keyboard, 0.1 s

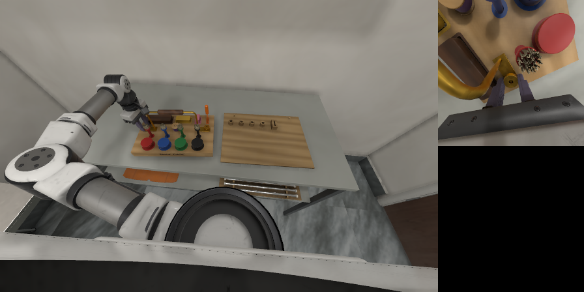R -364 537 481, 1 100 0, -29 0 -96, 28. Base. Head 4 56. Camera 598, 0 83 56, 100 0 0

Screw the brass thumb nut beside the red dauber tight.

> e9 z15
